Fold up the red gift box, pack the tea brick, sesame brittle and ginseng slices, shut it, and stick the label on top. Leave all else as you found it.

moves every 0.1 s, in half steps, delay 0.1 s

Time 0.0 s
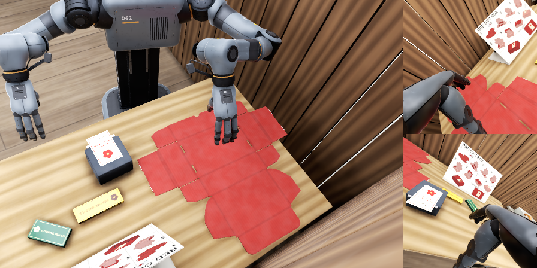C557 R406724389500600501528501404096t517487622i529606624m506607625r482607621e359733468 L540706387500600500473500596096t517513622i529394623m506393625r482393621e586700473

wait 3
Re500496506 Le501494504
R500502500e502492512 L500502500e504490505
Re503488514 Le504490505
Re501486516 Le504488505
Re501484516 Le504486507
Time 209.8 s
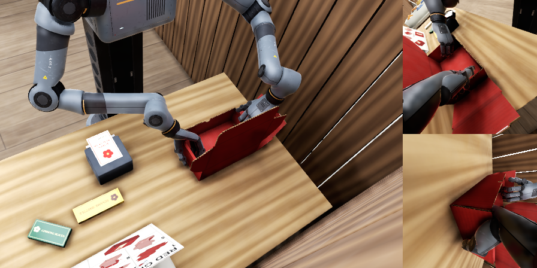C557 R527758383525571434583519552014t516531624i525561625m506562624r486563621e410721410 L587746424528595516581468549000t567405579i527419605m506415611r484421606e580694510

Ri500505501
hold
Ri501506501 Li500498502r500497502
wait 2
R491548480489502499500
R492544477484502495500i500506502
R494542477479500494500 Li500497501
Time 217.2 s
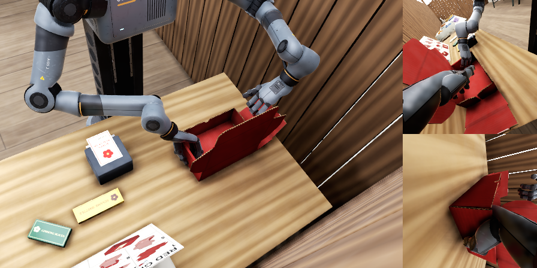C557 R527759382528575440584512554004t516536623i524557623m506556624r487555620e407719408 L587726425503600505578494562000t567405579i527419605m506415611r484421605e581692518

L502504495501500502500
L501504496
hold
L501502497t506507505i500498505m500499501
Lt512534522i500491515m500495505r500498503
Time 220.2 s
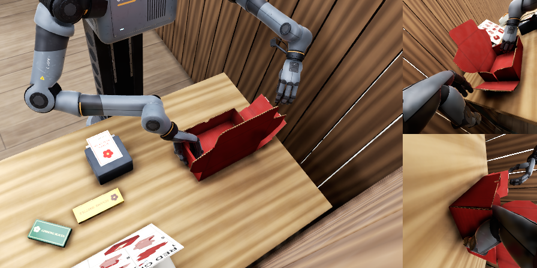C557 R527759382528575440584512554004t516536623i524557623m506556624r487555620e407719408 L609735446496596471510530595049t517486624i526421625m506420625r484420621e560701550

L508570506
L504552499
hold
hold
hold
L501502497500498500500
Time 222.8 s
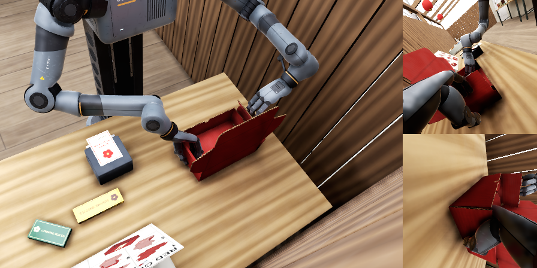C557 R527759382528575440583512554004t516536623i524557623m506556624r487555620e407719408 L582733424486598490578518560049t517486624i527421625m506421624r484420621e575700521

L457526468494500506500
L469534477494500508500
L477538482494500508500i500498501
L485542488i500497501
L491540492i500498500
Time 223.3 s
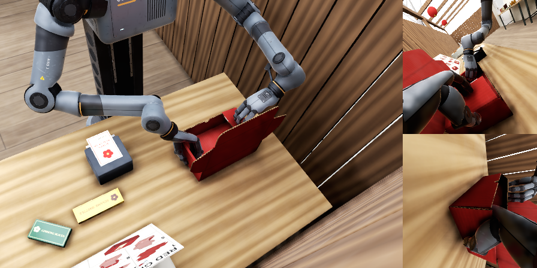C557 R527759382528575440584512554004t516536623i524557623m506556624r487555620e407719408 L572740418479597485577526559049t517486624i527420625m506421624r484420621e572705518

L496536493504500494500i500500499
L500534494511500488500
L501530496513500483500i500501500
L504526499513500483500
L504516499509500489500
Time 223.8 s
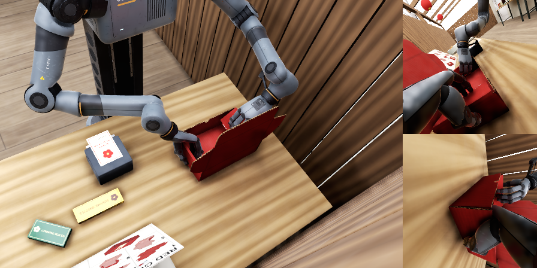C557 R527759382528575440584512554004t516536623i524557623m506556624r487555620e407719408 L571749417488599492579515560050t517486624i527420624m506420625r484420621e572706517

hold
hold
hold
L505508490503508497500t500495500i500505500r500505500
L507512485504516492500
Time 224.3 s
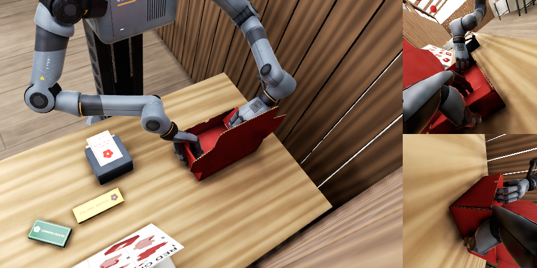C557 R527759382528575440584512554004t516536623i524557623m506556624r487555620e407719408 L572750418492599494580510560049t517486624i526421625m506420625r484420621e572705515

L508514487498512488500t499500500i500501500r500505500
L508514493492504484500t500496500i500502500m500502500r500503500
L508512497485500482500t500494499
L508512499481498481500t501493499i500504499m500503499r500502500
L508510499477498482500t500495499i500505499m500503499r500503500
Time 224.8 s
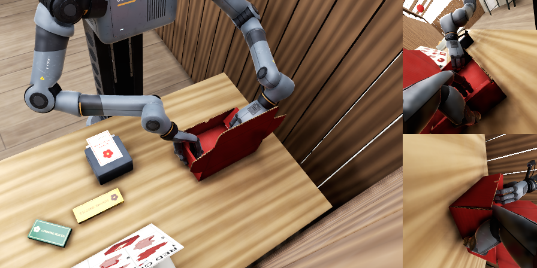C557 R527759382528575440584512554004t516536623i524557623m506556624r487555620e407719408 L573752416503599490584503554043t517482624i526423625m506421625r485426621e572705516

L508508499476500485500t500496500i500505500
L510508499474500486500m500502500r500502500
L510510499475500488500t500498500i500505500m500502500r500502500
L510508499473498490500t500498499i500505499m500503500r500502500
L510508499475498494500t500497499i500505499r500503500
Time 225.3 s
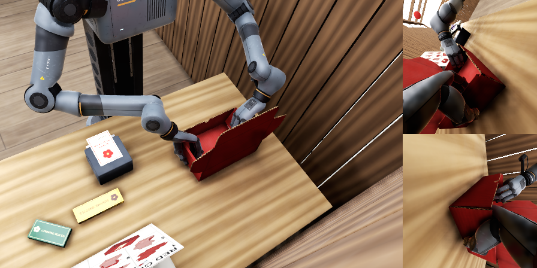C557 R527759382528575440584512554004t516536623i524557623m506556624r487555620e407719408 L576754415518592466584504554034t517476623i526426625m506425624r485430621e567708528

Lt500498500m500502500
L506504498496500499500i500506499
Lt500498500m500501500
Lt500496499i499508499m500502500r500501500
L501502497t500495499m500502500
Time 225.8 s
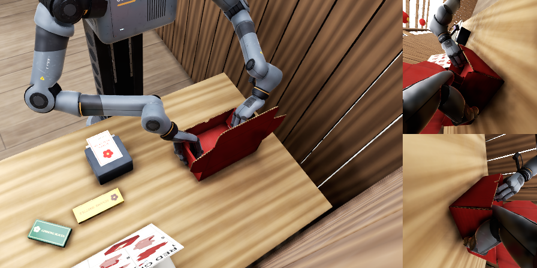C557 R527759382528575440584512554004t516536623i524557623m506556624r487555620e407719408 L577754415520588457584508554029t517473622i526426624m506428624r486432621e565709531

Lt500495499i499509499m500502500
Lt500494499i499509499m500502500r500501500
Lt501493499i499510499m500503500r500502500
hold
Lt501492498i499511498m500503499r500502500
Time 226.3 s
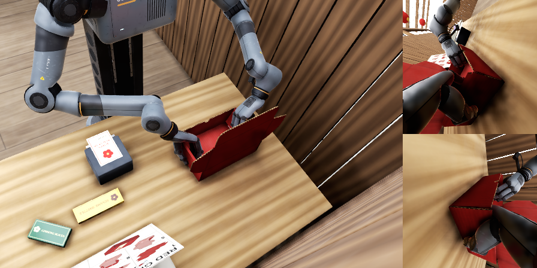C557 R527759382528575440584512554004t516536623i524557623m506556624r487555620e407719408 L577754415520588457584507554024t517470622i526428625m506430624r486434621e565709531

L506504498498500501500m500503499r500502500
L510504499489498499500t501491498i499511498
L515506499480498498500t501492498
L516506499475496496500r500503499
L516508499478496497500
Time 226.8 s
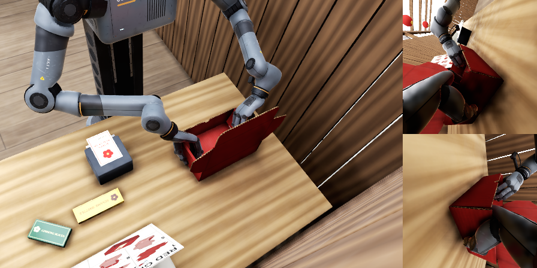C557 R527759382528575439584512553004t516536623i524557623m506556624r487555620e407719408 L578754415521583449583512554020t517467622i526429625m506431624r486435622e561711535

L515508499487498498500t500496499m500504499r500505498
L515506499i499511497
hold
Lr500505498
hold
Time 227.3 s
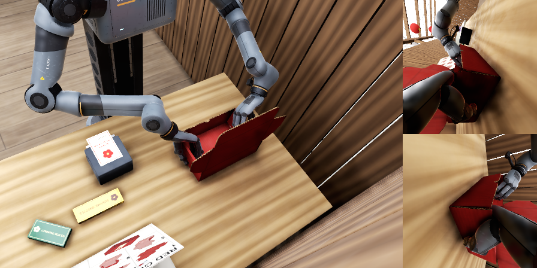C557 R527759382527575439584512553004t516536623i524557623m506556624r487555620e408719409 L578754415522578442583516553019t517466621i526430625m506431624r486435621e559712536

Lr500504499
Lt501492498i499513497m500505499
L511504496502498495500t502484494i499518495m500508498r500506498
L511504494504498492500t502483494i498519495
L508502493t502483494i498519495m500509498r501507498
Lm500508497
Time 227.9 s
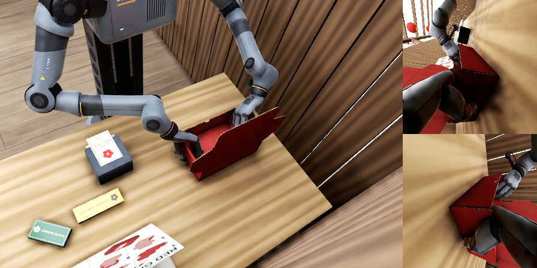C557 R527759382527575439584513553004t516536623i524557623m506556624r487555620e408719409 L579755415525578443584512553014t517463621i525433624m506433624r486435621e560711536

Lt503483494i499518495m500508498
hold
Lm500508497
hold
hold
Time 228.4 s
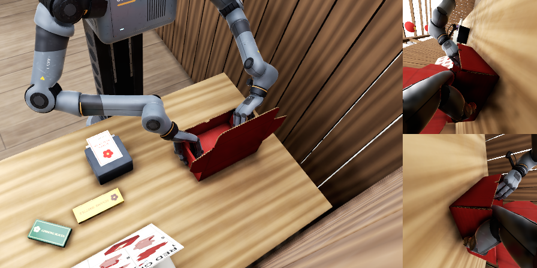C557 R527759382527575439584513553004t516536623i524557623m506556624r487555620e408719409 L579755415525578443584512554012t516463621i525434625m506435624r486436621e560711536

L505506496504500488500
L501510496508498474500
L499514496510498467500t504482493i499517494m500508497r500506498
L498518494511500469500
L500522494509500476500
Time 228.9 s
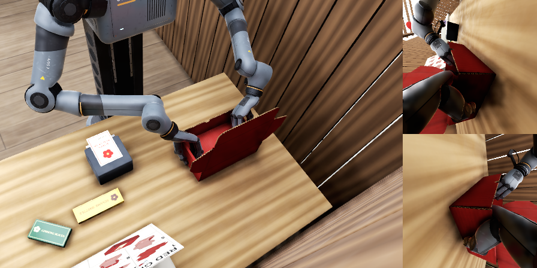C557 R527759382527575439584513553004t516536623i524557623m506556624r487555620e408719409 L579755415540575447584493554008t516462621i525437624m506438623r486440620e560711536

L502528493505500484500
L502530493503500490500t504481492i499513496m500503499
L504530492
R494530500 L504526492504500501500
hold
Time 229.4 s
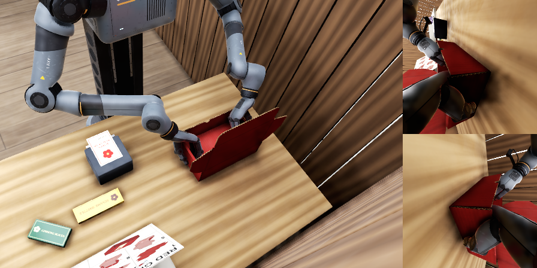C557 R527759382527575439584513553004t516536623i524557623m506556624r487555620e408719408 L579757415548571449583483554004t517462621i525441623m506442621r486442619e558713536

R494532500
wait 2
L508520491495502491500t502485495i499509498m500500501r500499501
L513520487489504485500t502489497i499506499m500499502
R494532500 L514526487492504488500t501492498i500505499m500498501r500498501
L515536489t500496499i500504499m500498501
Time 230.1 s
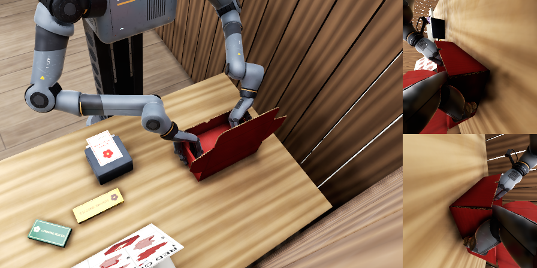C557 R527759382527575439584513553004t516536623i524557623m506556624r487555620e408719409 L579757414551567446582481554005t518462621i525440624m506441623r486442620e557713536

L514536491t499498499i500502499
Lt499500500i500501500m500498501
R496534499 Lt499500500
L514534493
Lt500498500
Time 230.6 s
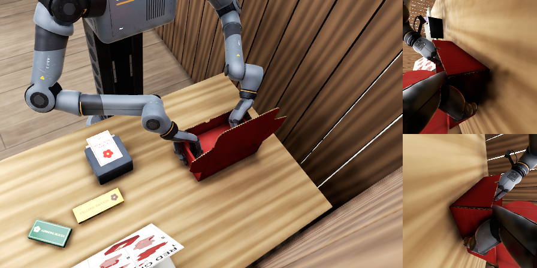C557 R527759383527575439584513553004t516536623i524557623m506556624r487555620e408719409 L579758414552567446582479553009t518465622i525439624m506438624r486440620e558713535

hold
Lt500499500
L514536493r500499501
L514540493m500499500
L514542493t499500500i500501500
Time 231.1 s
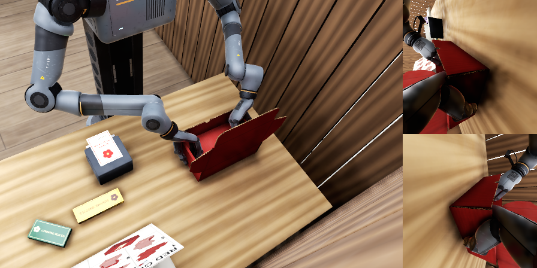C557 R527759383527575439584513553004t516536623i524557623m506556624r487555620e408719409 L579758414552567446582479553010t517465623i525439624m506438624r486440620e558713535

Lr500501500
hold
Lt500499500
Lr500501500
hold
hold
Lt501500500r500501500
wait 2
R496530499506496500500t502512496i500496499m500497499 L513534494494502502500i500501500
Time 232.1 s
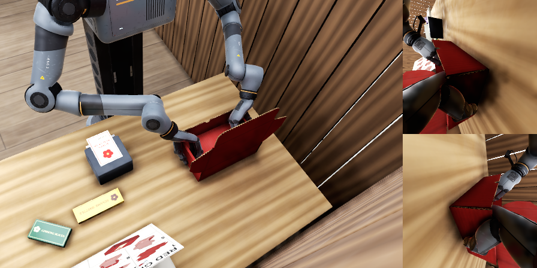C557 R527759383527575439584513553004t516536623i524557623m506556624r487555620e408719409 L579758414551567447582479553012t517466623i525439625m506437624r486442621e558713535

R494526500508496497500t500501500i500499500m500499500r500499500 L511528496494502508500i500501500
R493520498508496497500t500499500i500501500m500501500r500501500 L511522496496502512500t499500500i500499500m500499500r500499500
R492516496509498497500t500499500i500503500m500502500r500502500 L511516496496502512500t500502500i500498500m500498500r500497500
R494512494509498495500t501499500m500503500r500503500 L509508497496502514500t500503500i500496500m500497500r500496500
R494508494507496496500t501498500i500504501m500503500r500504500 L506502500499502515500t500503500i500496500m500497500r500496500
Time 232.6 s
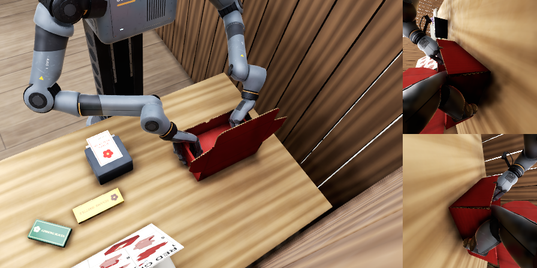C557 R526759383528577443585508553008t515533623i524557623m506558624r487556620e406719409 L579758413545572448583487554013t517467623i525439624m506436624r486440621e560712535

R494502494506496494500t501492500i501512502m500510500r499508500 L504498501499504515500t500510500i501490500m500492500r499489500
R494500494506496494500t501487500i502519501m500515500r499514500 L503492501499504515500t500514500i501486500m500487500r499488500
R496496495506496494500t501483500i502523501m500514500r498518501 L499490503501504516500t500518500i502483500m500485500r499485500
R497488497509498495500t501482500i503530498m500518500r498520501 L496484501504502518500t500519500i502483500m500484500r498482500e509494495
R499458498515500501500t500482500i502525498m500519500r499515501 L496454501512500517500t500519500i502483500m500482500r499485501
